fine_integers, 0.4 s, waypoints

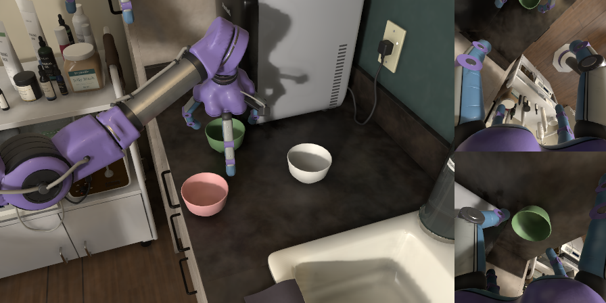R 806 -284 93, 23 27 -93, -78 63 0, 118, tips 0 -69 179, 146 0 158, 0 69 179, -146 0 158. L 725 -44 365, 0 0 -100, -42 -91 0, 195, tips 0 110 179, 110 0 179, 0 -110 179, -110 0 179. Camera 272 -867 680, 51 55 -66, 71 -70 -4
80630,-28434,9316,-12073,25294,2166,11766,0,-6868,17883,14587,-1,15759,-2,6858,17859,-14594,-1,15753,72515,-4371,36458,30687,-6704,0,19540,0,10978,17881,10987,-1,17877,1,-10986,17877,-10987,-1,17877

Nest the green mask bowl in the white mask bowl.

81138,-27972,6839,-12068,25293,2168,11210,0,-6468,17883,14653,-1,15748,-2,6458,17859,-14656,-1,15746,72522,-4374,36460,30689,-6697,2,19540,0,10979,17881,10987,-1,17877,1,-10987,17877,-10987,-1,17877
